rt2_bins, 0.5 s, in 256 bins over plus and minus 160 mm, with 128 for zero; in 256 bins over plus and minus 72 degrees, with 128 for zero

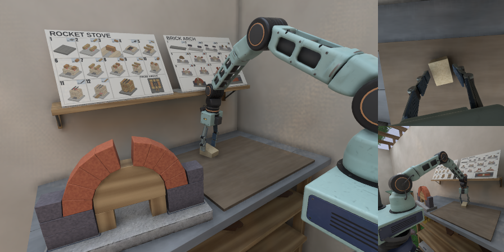R 686 -63 845, 16 3 -99, 20 -98 0, 71. Base. Camera -68 524 1222, 81 -51 -27, -54 -84 -5

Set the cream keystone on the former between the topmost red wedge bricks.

0 128 128 114 128 128 128 123 128 128 128
